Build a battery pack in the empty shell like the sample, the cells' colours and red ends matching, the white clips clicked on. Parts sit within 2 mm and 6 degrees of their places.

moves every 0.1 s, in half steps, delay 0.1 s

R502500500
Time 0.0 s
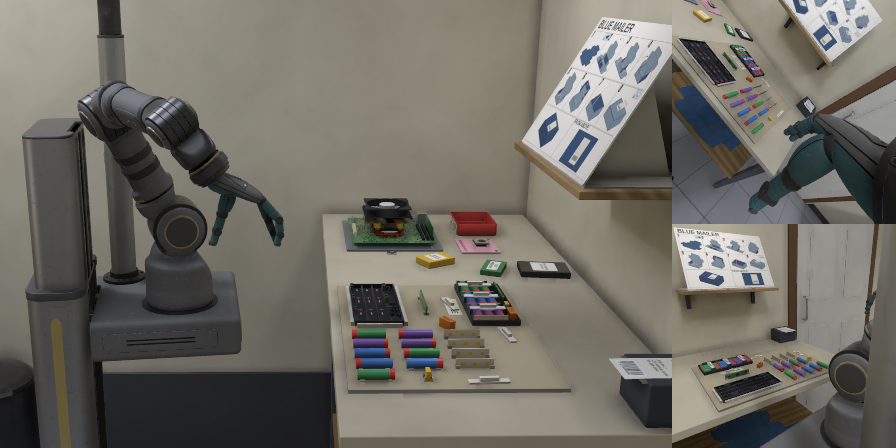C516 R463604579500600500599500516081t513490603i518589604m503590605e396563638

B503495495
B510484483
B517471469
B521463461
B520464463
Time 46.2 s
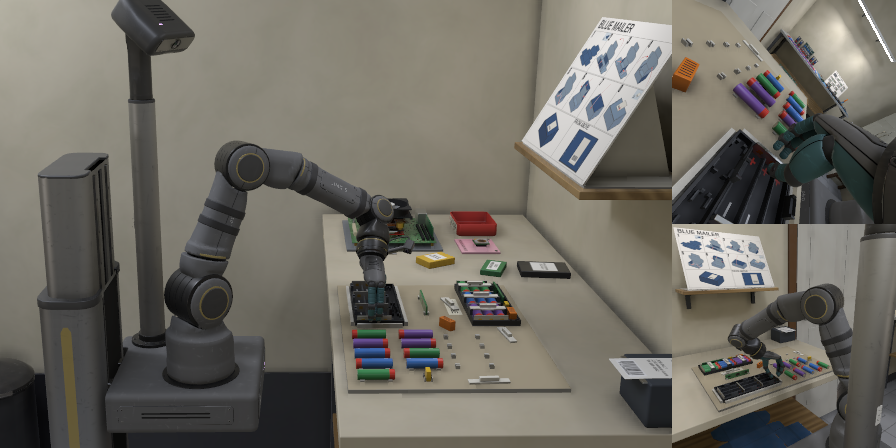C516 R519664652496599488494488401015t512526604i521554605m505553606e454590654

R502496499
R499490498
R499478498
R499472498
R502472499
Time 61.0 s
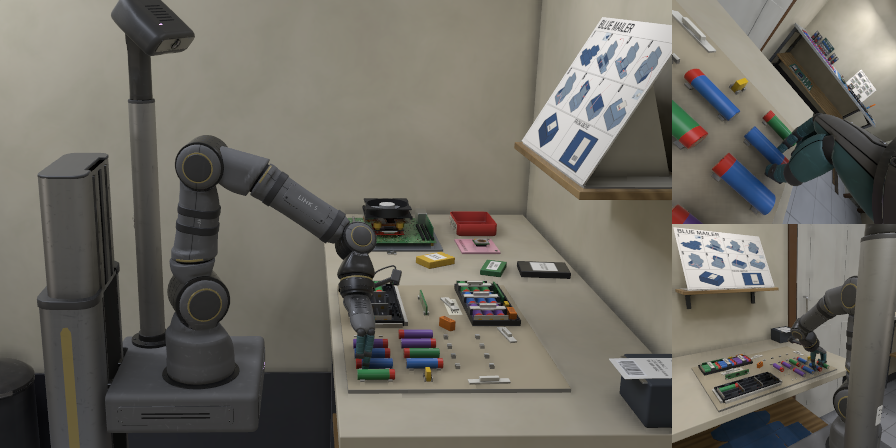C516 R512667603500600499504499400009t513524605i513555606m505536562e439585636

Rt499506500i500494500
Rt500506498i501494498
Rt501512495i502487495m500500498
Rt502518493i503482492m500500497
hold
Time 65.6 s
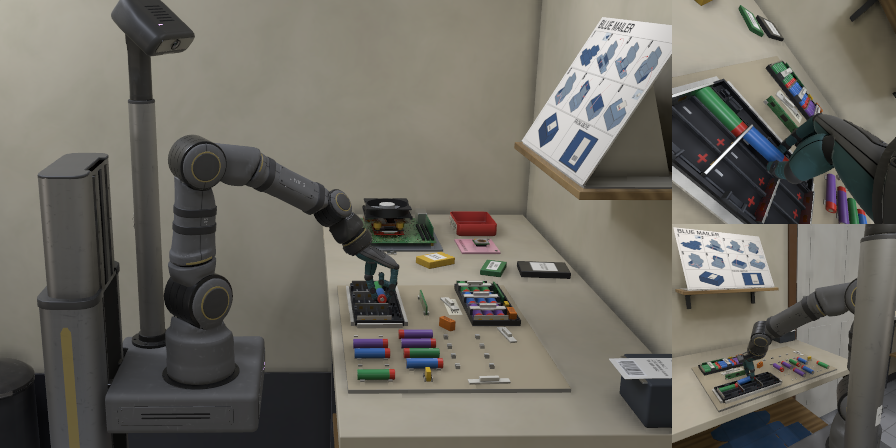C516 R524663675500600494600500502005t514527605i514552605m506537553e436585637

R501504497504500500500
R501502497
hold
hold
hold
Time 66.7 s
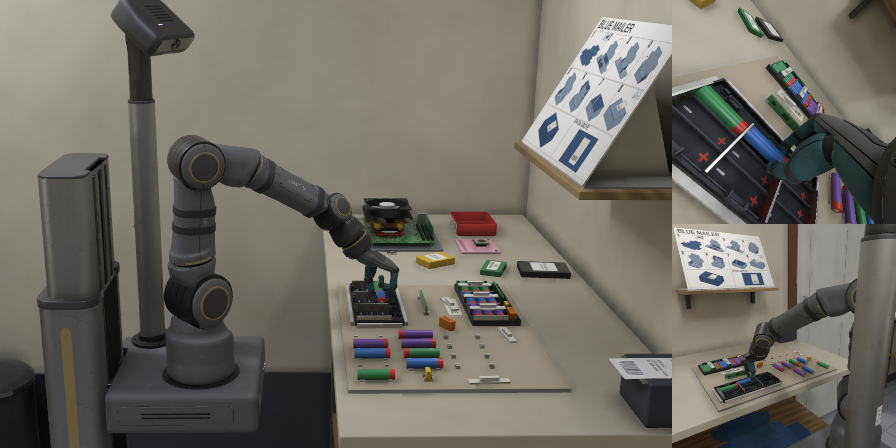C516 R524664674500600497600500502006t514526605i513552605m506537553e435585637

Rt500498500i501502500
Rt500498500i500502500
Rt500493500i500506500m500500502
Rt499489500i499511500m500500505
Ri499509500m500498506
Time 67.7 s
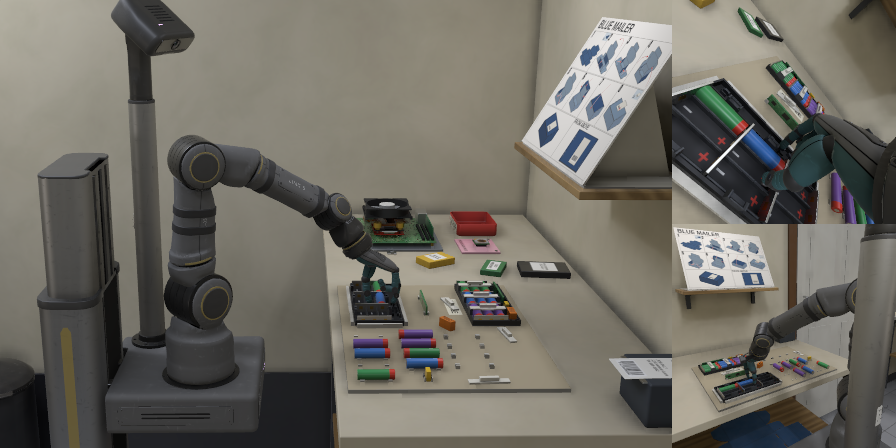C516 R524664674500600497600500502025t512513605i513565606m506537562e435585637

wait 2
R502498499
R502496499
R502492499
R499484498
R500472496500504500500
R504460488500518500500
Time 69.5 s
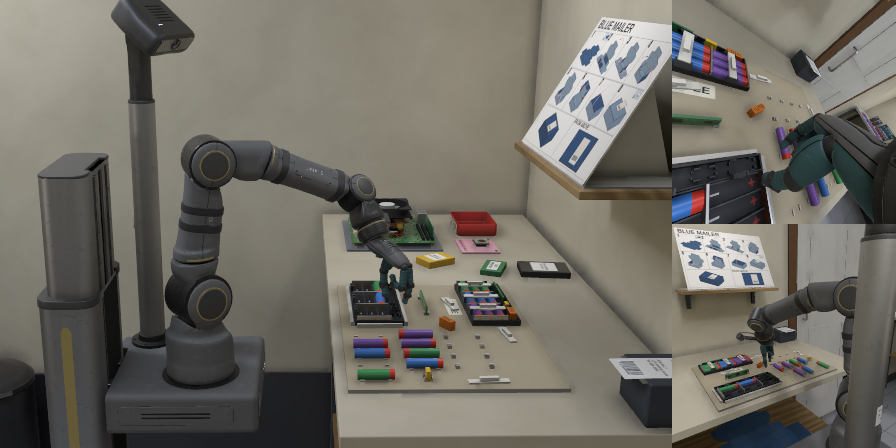C516 R529654652499600500565501424025t512513605i513565606m506537562e440586641

R518502434499570498500
R516508439500570500500
R514516446500566500500
R511526460499556498500e548516531
R508530471499542498500
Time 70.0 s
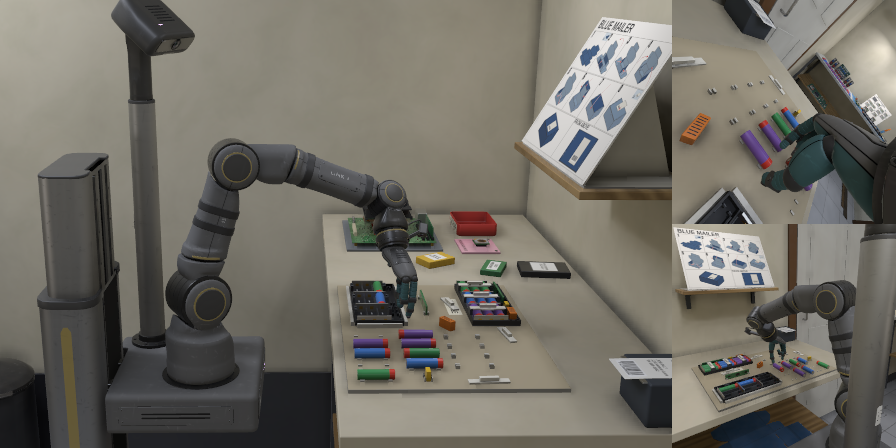C516 R533656639499600500518500402025t512513605i513565606m506537562e451588646

R505522485500524500500
R502512493500510500500
hold
hold
hold
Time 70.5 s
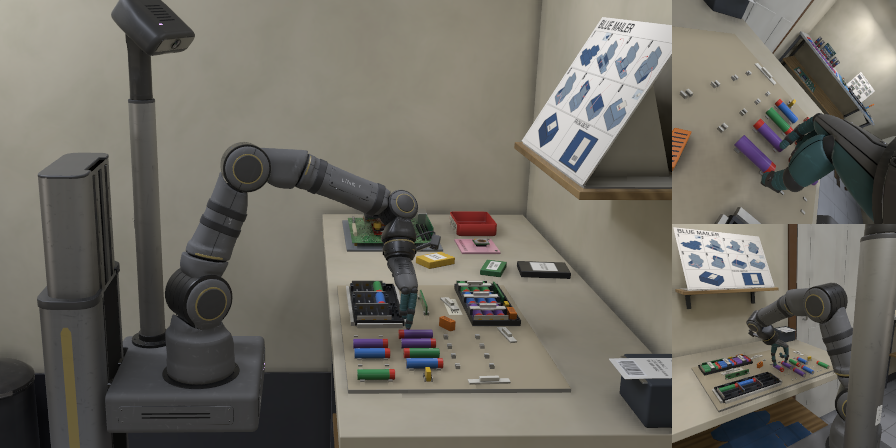C516 R534660636500600500503500400025t512513605i513565606m506537562e456590650

R501516497t500505500i500496500
R501532497t500507500i500494500
R499538498
R500532500500498500500t500506500i500494500
R500520500t500506500i500494500
Rt500506500i500494500
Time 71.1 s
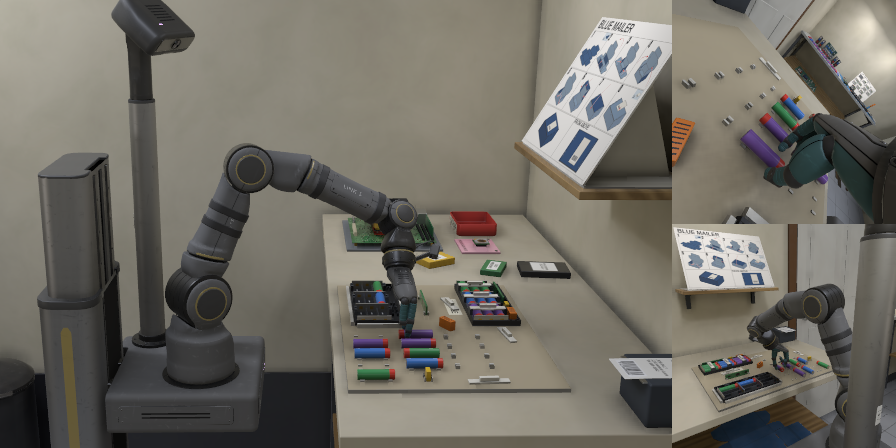C516 R533666636500600500503500400016t512520605i513559606m506537562e458591651

Rt500506500i500494500
Rt500506500i500494500
Rt500502499i500497499
Rt501508497i502492497
Rt501515495i502486495m500500497
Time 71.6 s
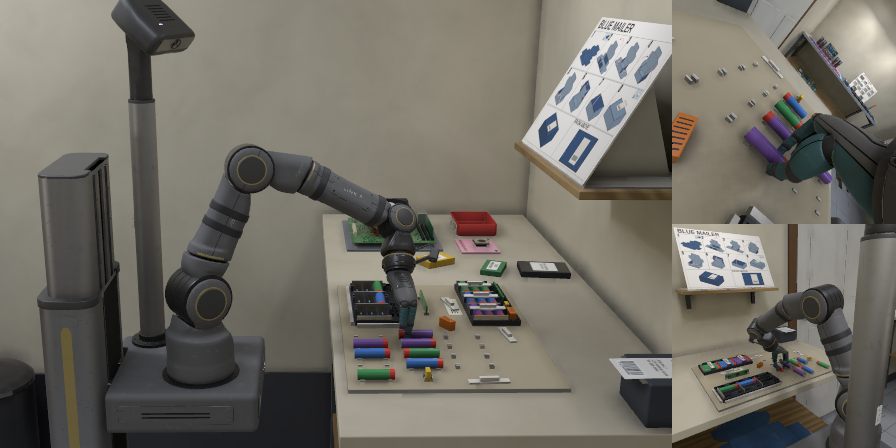C516 R534667636500600500504500400007t513525605i513553606m506537562e458591651

Rt502519493i503482493
hold
Rm500500497
hold
Rm500500497
R501492497
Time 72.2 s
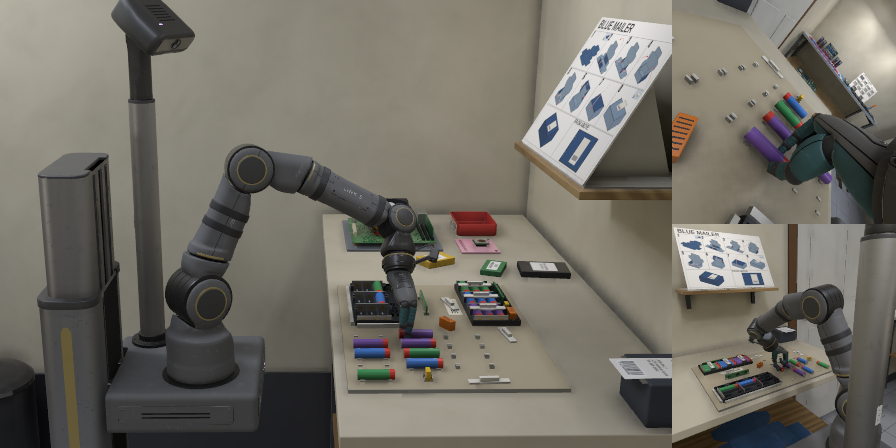C516 R534667636500600500504500400005t513527604i513552605m506537558e458591651

R501484497
R499470498m500500498
R500460500500498500500
R498452505500484500500
R496450512501466502500m500500498
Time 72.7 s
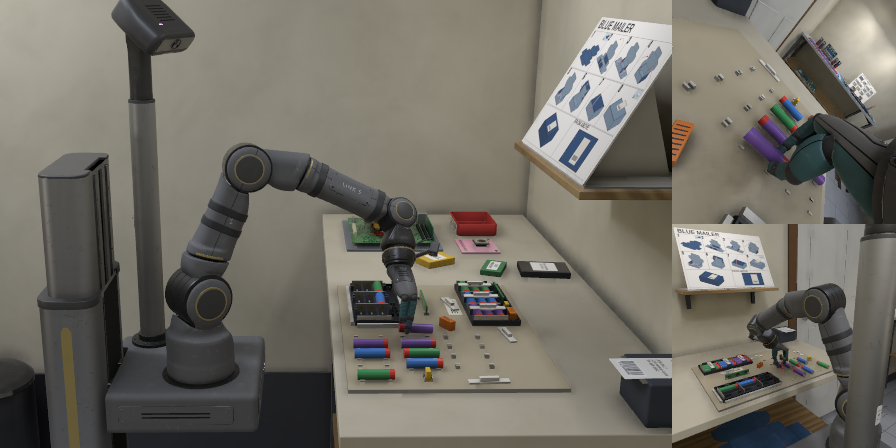C516 R534663636500600500504500400005t513527604i513552605m506537555e457590650

R491458521500448504500
R489470528500438504500
R487486533498432505500
R485494533498430505500
R485498533499430503500
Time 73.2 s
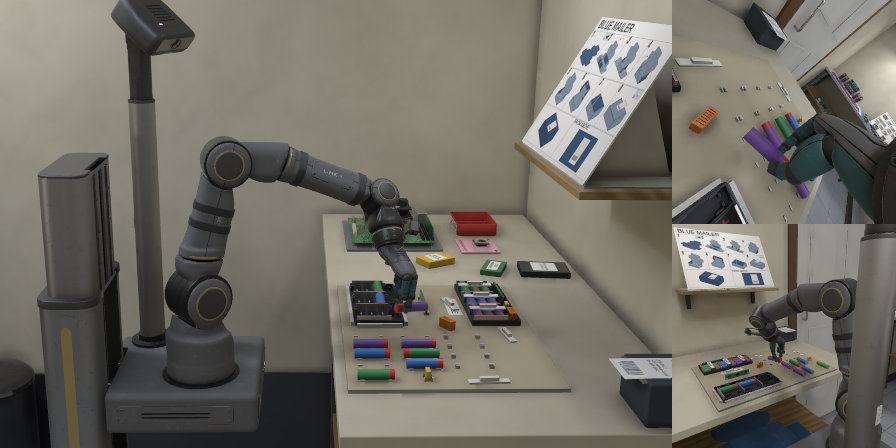C516 R531655642497600498545500411005t513527604i513552605m506537553e444586643

R485498535499430503500
R485500535499430503500
R484500536497430503500
R483500534497430503500
R485502533497430503500
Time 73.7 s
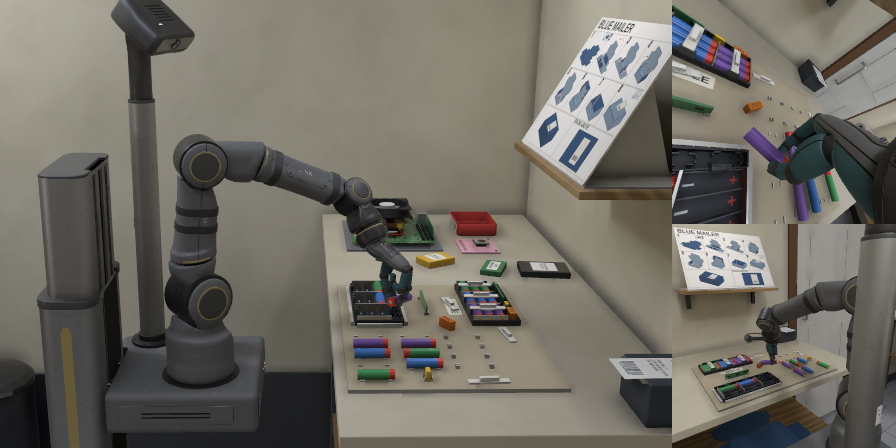C516 R528655649497600495582500443005t513527604i513552605m506537553e436585637

R486506531496430501500
R487512528496432501500
R491520521498442501500
R494526513498456501500
R496520508500474500500
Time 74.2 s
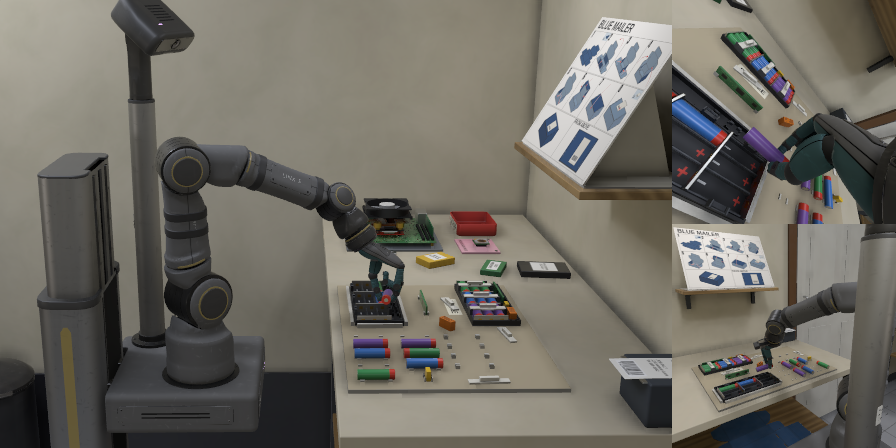C516 R525657656499600491600500492005t513527604i513552605m506537553e430586631

R499510503500488500500
hold
hold
hold
R500502500
R500508500
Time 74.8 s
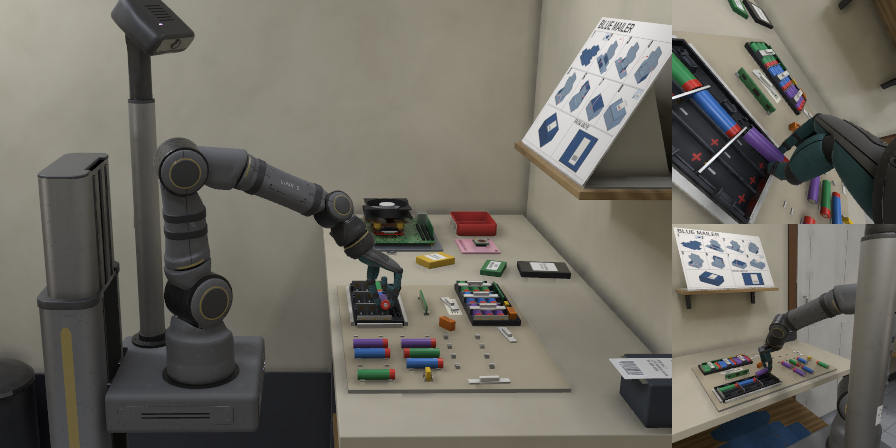C516 R524659657500600490600500503005t513527604i513552605m506537553e429586630

R500512500
R500512500
R500510500
R500506500
R501504502
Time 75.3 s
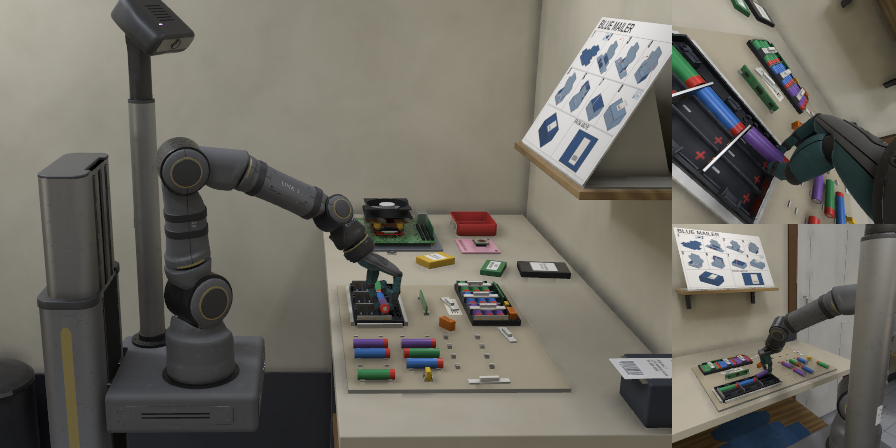C516 R524662657500600490600500503005t513527604i513552605m506537553e430586631

R501504504503500501500
R501506502504500500500
R502508499504500500500
R501510497506500500500
R500510496506500500500
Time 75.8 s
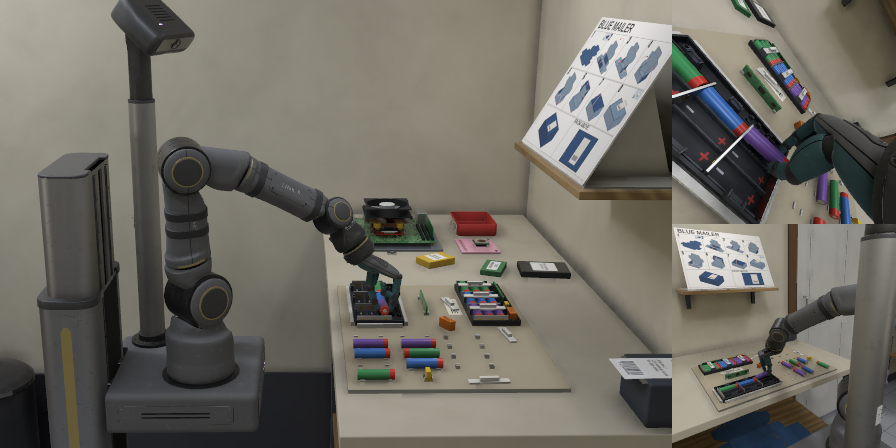C516 R524663657500600492600500503005t513527604i513552605m506537553e430586631

R500508496509500501500
R501506497
hold
hold
hold
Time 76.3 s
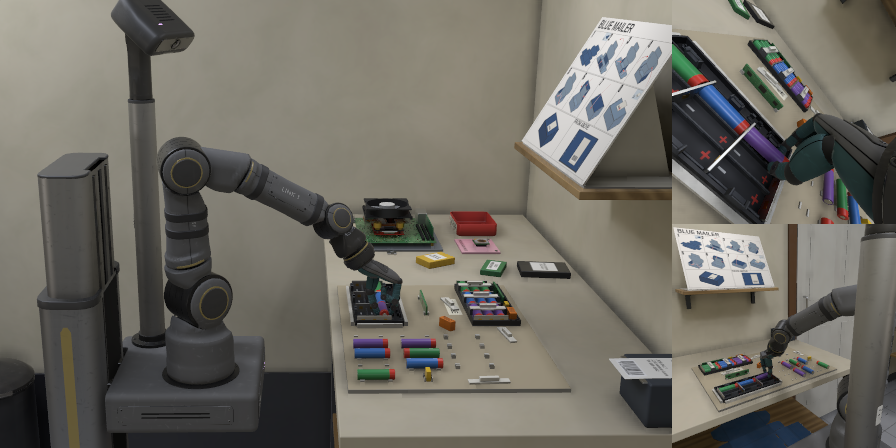C516 R524664657500600497600500503005t513527604i513552605m506537553e431586630

Rt501515495i503485494m500501500
Rt500506498i501493498
Rt500499500i500501500m500499500
Rt500499500m500499500
Rt500499500i499503500
Rt500499500
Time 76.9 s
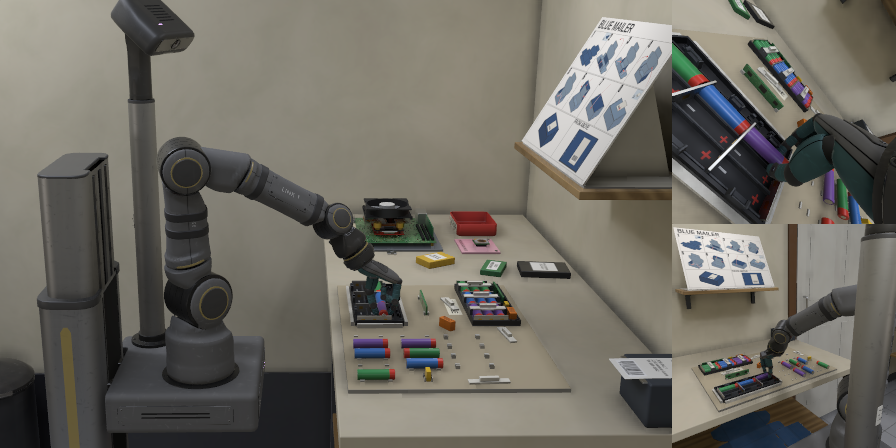C516 R524664657500600497600500503008t512524605i513552605m506537553e431586630

Rt500497499i500506500
Rt500490499i500514500m500500503
Rt500489499i500517500
Rt500492500i500512500m500500505
Ri500503500m499500505
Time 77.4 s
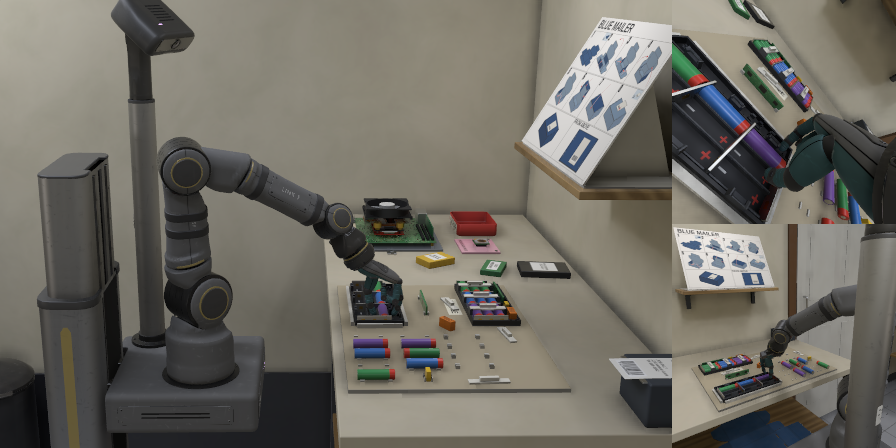C516 R524665657500600497600500503021t512516604i513563605m506537555e431586631

Rt500500501i500498501m499500505
Rm499500504
Ri500498500m500500503
hold
R501496497
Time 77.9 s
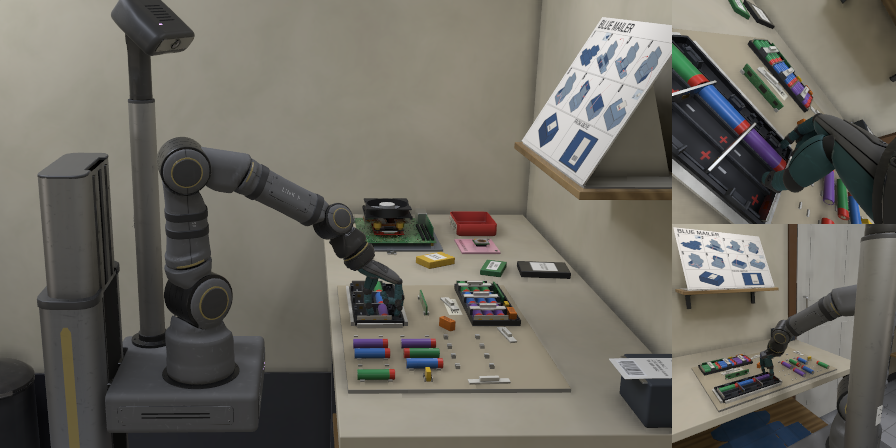C516 R524665657500600497600500503025t512513605i513565605m505536562e431586631

R501494497
R502486499
R502476499500502500500
R503464486500514500500e491504486
R507456467500530500500
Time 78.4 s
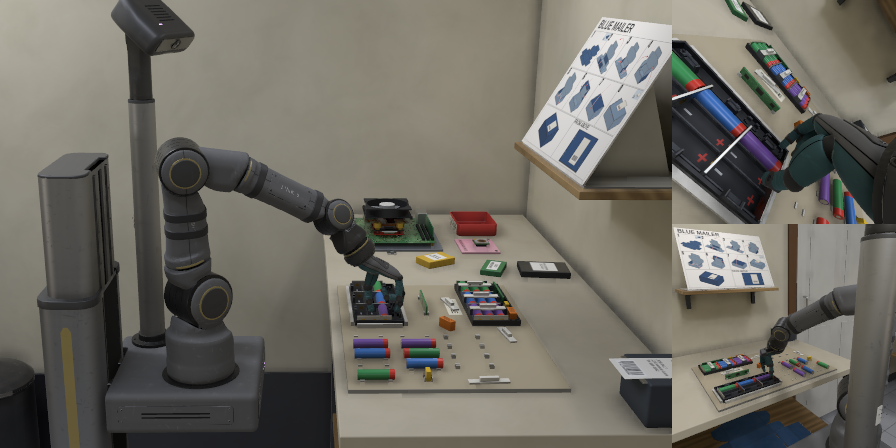C516 R524662657500600497600500502025t512514605i513565605m505537562e430586630

R516460439502548499500
R523470413502562499500
R527484396500568500500
R527494390500570500500
R528498387500570500500
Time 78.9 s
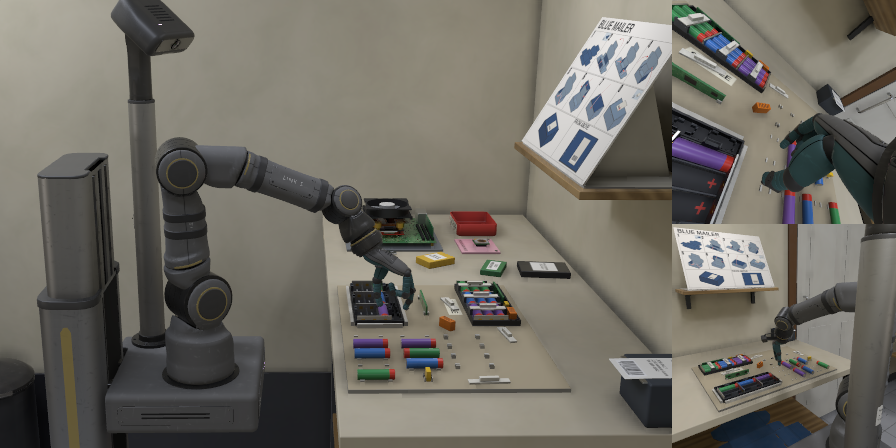C516 R528655641499600498593501463025t512514605i513565605m505537562e429586631

R528500387499572498500
R528500387499572498500
R527500390499570498500
R526500388499570498500
R527502390499570498500
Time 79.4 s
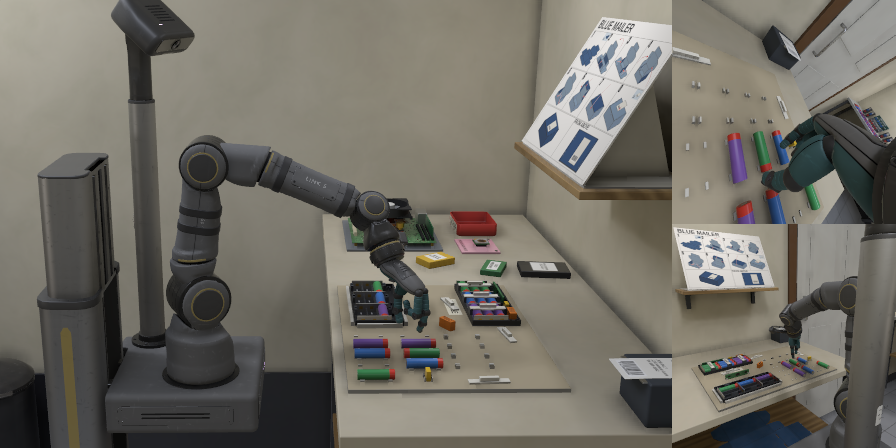C516 R534655616499600500560500420025t512514605i513565605m505537562e440585637

R527508394499570498500
R524514404499568498500
R519524425499560498500
R514530446500548500500
R508526469500530500500e546522515
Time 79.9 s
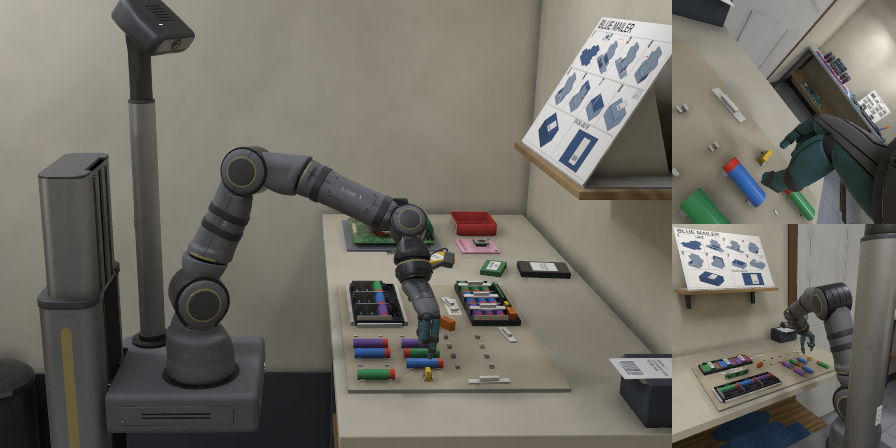C516 R539658594500600500509500400025t512514605i513565605m505537562e462591643

hold
R501504497
hold
hold
R500512500t501505500i500496500
R500524500500502500500
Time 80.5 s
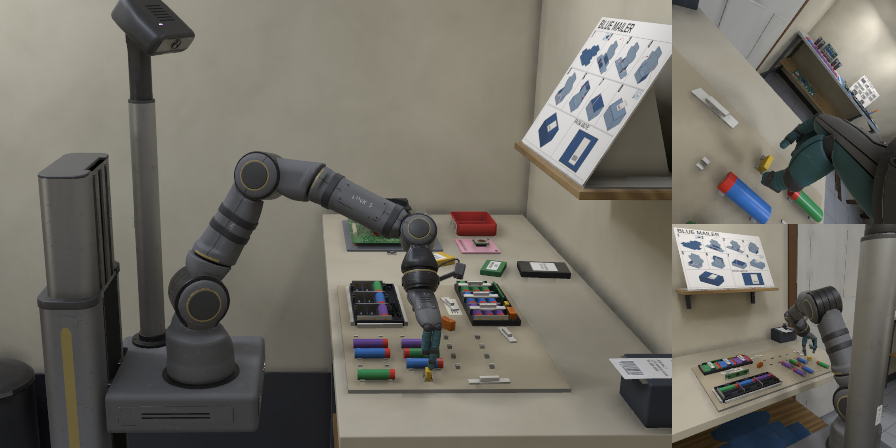C516 R540660592500600500503500400025t512514605i513565605m505537562e465593644

R500528500t500505500i500496500
R500524500t500505500i500496500
R500514500t500505500i500496500
Rt500505500i500496500
Rt500505500i500496500
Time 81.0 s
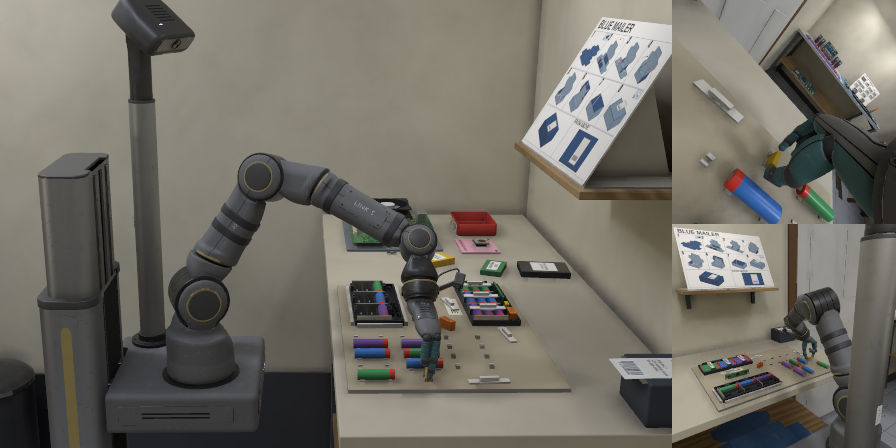C516 R539665593500600500502500400015t513520605i513559605m505537562e466594645

Rt500505500i500496500
Rt500505500i500496500
Rt500505500i500496500
Rt500503499i500498499
Rt500507497i500494498m500500498
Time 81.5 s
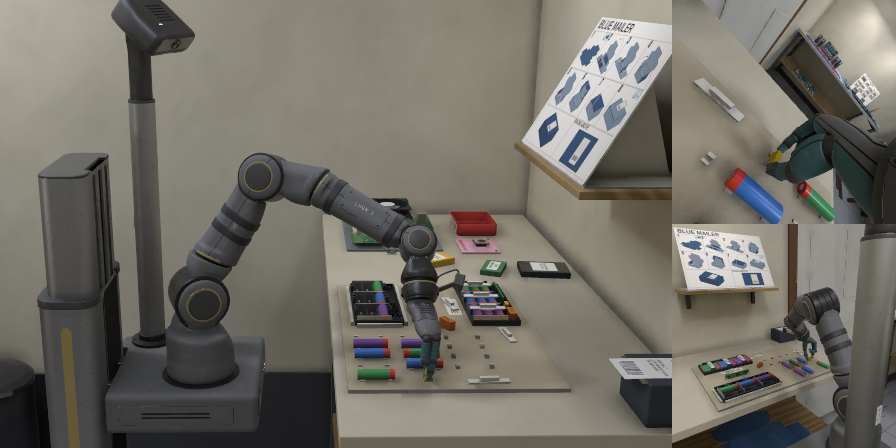C516 R539665593500600500502500400008t513526605i513555606m505537562e466594645

Rt500511496i501490497m500500497
hold
Rt501510497i502489497m500500497
Rm500500497
R502494499
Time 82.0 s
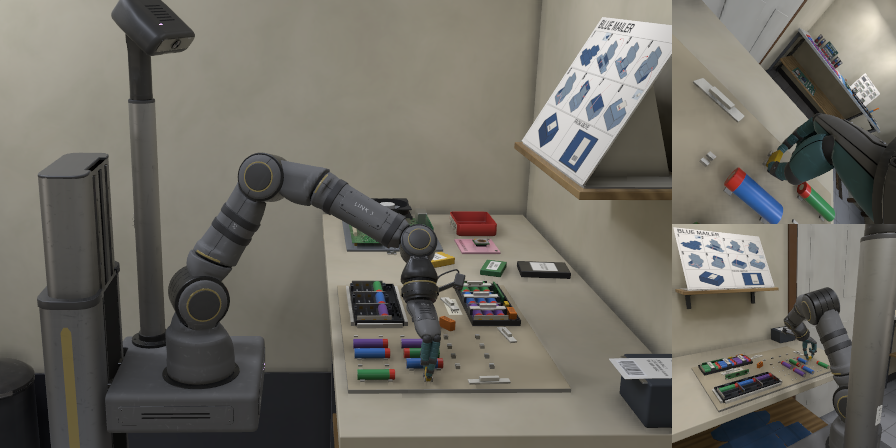C516 R539665593500600500502500400006t513527604i513555605m505537559e466594645

R502486499m500500497
R499472498
R499460503
R498456524m500500498
R494460553
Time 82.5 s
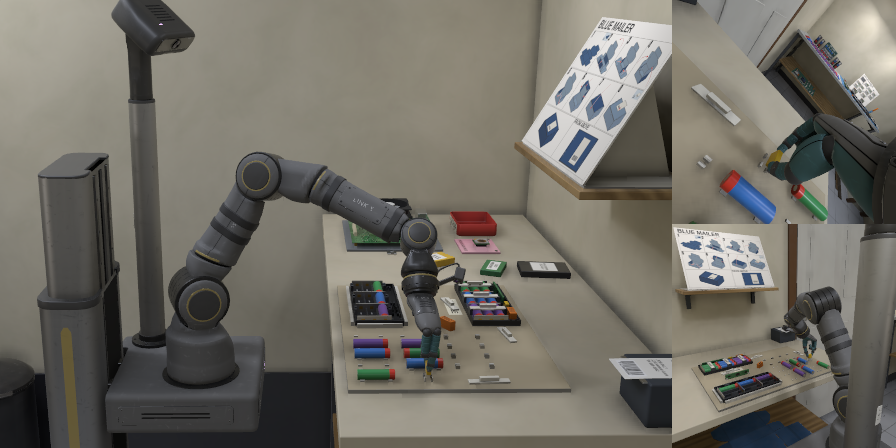C516 R539661593500600500502500400006t513527604i513555605m505537555e465593644

R488470594
R484480628m500501498
R482488647
R481496654
R481498656
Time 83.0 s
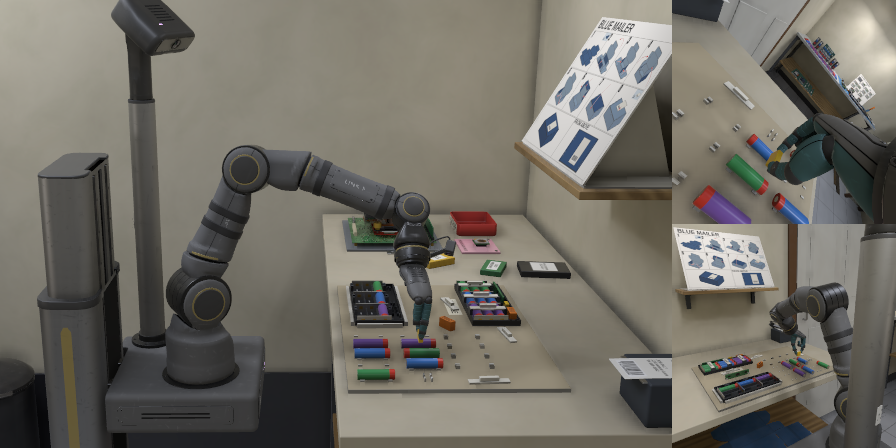C516 R537655614500600500502500400007t513527604i513555605m505538553e457590647

R480502657
R480502657500498500500
R481504654
R482506646
R485510632
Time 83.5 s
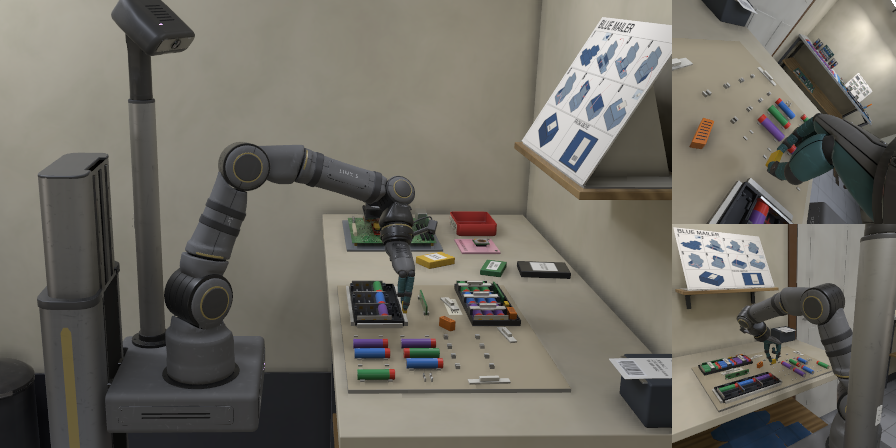C516 R532655649501600499503499400007t513527604i513555605m505538552e455590654

R488518600
R492522569
R496516536
R499508513
hold
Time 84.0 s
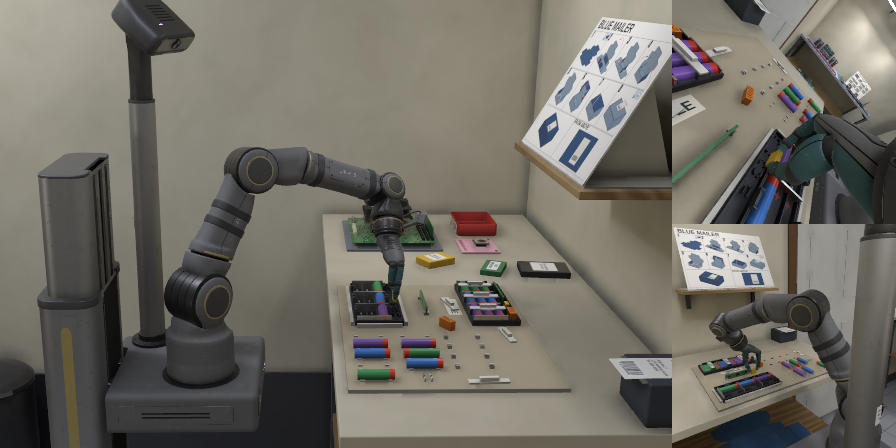C516 R530659670500600499503499400007t513527604i513555605m505538552e458594662

hold
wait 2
R501504497
R502508499501502502500
R500512500501504502500
R501514502501506502500
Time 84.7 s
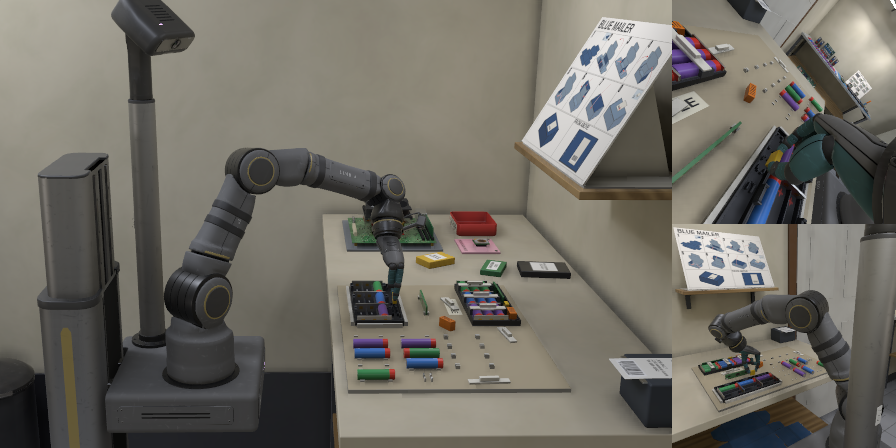C516 R530660670500600500503500400007t513527604i513555605m505538552e458594662

R500514500
R502512499503504501500
R501510497
R501510497
R501512497500500500500
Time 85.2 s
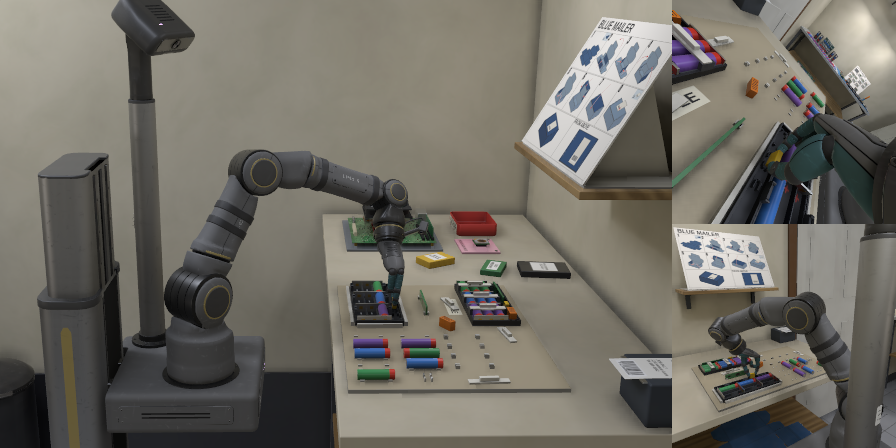C516 R530663671499600501499501400007t513527604i513555605m505538552e460595663

R500510500
hold
hold
hold
Rt501507498i501492498
Rt500502499i500497499
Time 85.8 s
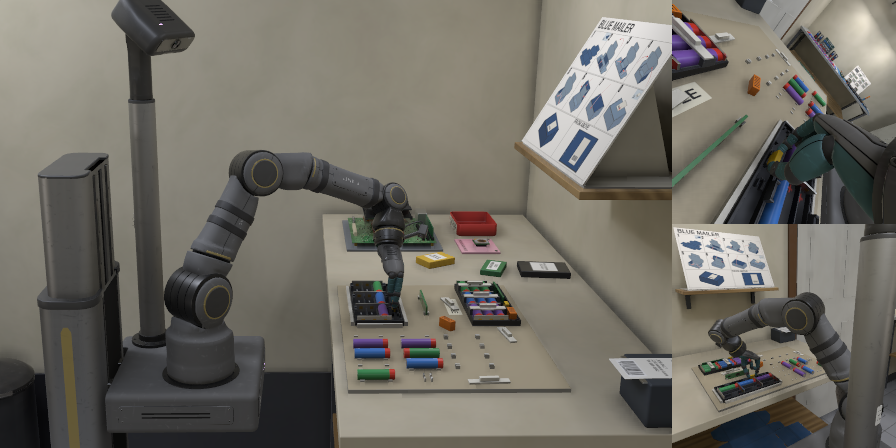C516 R530664671499600501500501400007t513527604i513555605m505538552e460596664

Rt500499500i500501500
Rt500499500i500501500
Rt500498500i500502500
Rt500498500i500502500
Rt500493500i500506500m500500502
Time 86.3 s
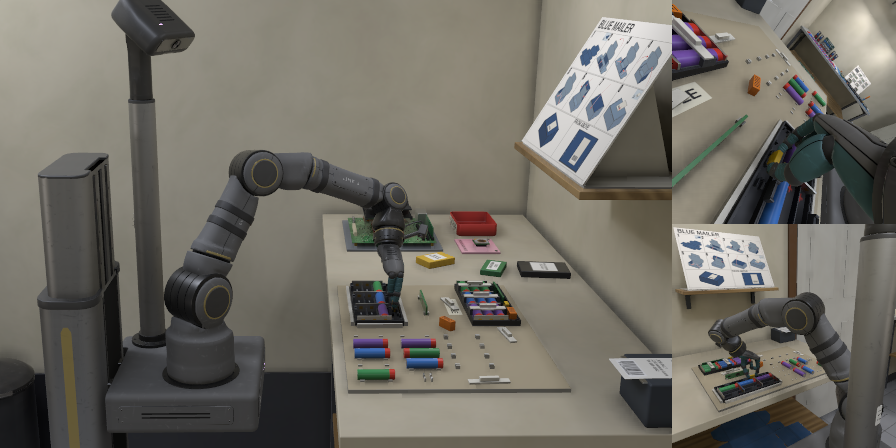C516 R530664671499600501500501400010t513525604i513557605m505538552e460596664

Rt500487500i500511500m500499505
Rt500484500i500514500m500498506
Rt500487500i500510500m500499506
Rm500500505
hold
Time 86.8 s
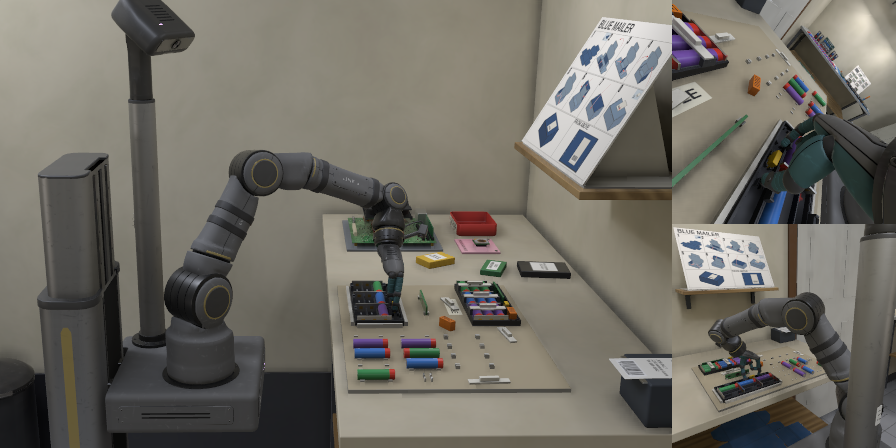C516 R530664671499600501500501400031t512510604i513570605m505536558e460596664

Rm500500502
hold
Rm500500501
R501498497
hold
R501496497
R501494497
R501484497
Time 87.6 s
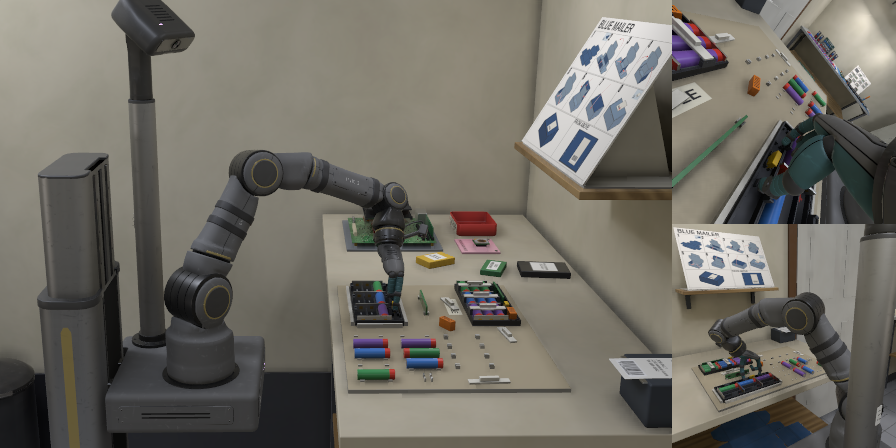C516 R530664671499600501500501400035t512506604i513572605m505536562e460596664

R503474497500498500500
R518462485500486500500
R536456470500472500500
R565462444500456500500
R588476427499446498500
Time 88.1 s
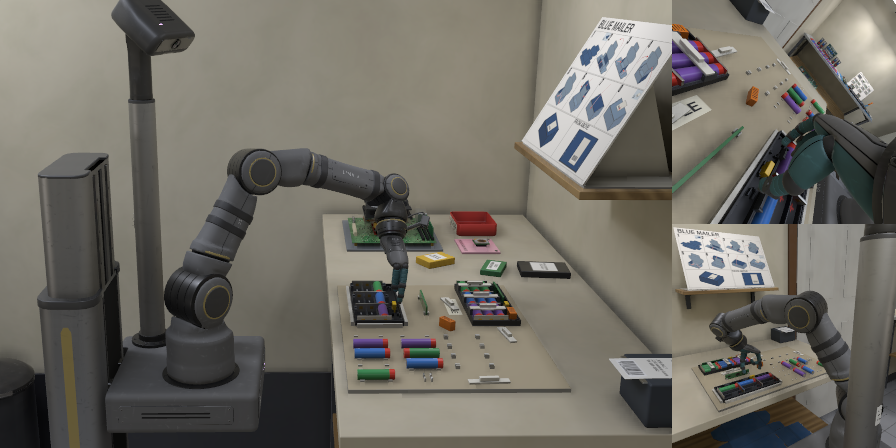C516 R533658669499600501507501400035t512506604i513572605m505536562e459595662

R598494419499442498500
R591508423499442498500
R571524439499450498500
R549532458499462498500
R528526477499476498500
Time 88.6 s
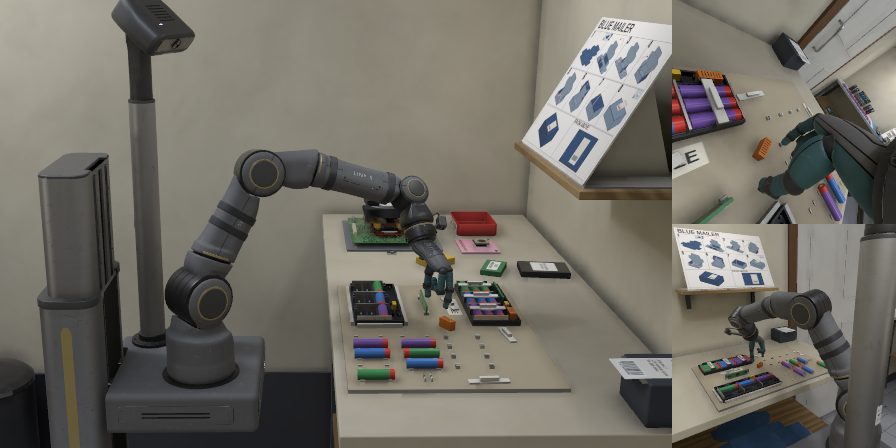C516 R552658652499600500549500413035t512506604i513572605m505536562e463594656

hold
hold
hold
R501510497502500499500t500503500i500497500
R501522497t500505500i500495500
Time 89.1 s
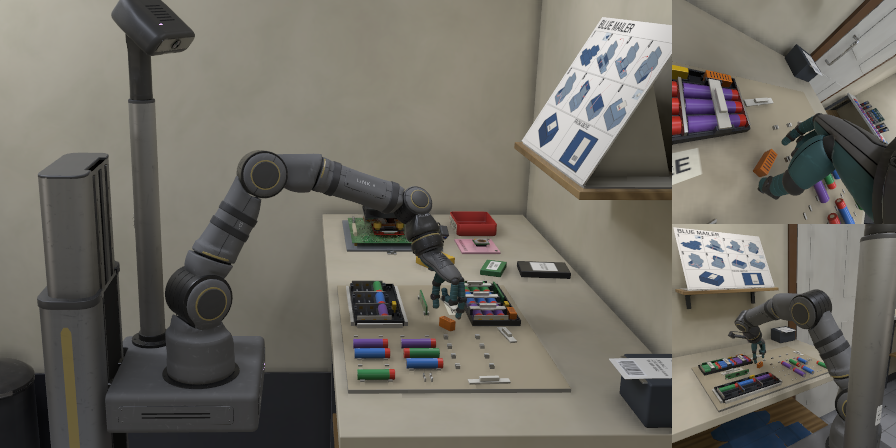C516 R555660651500600499556500417035t512506604i513572605m505536562e463594655

R501528497t500505500i500495500
R501524497t500505500i500495500
R501514497t500504500i500495500
Rt500504500i500495500
Rt500504500i500495500
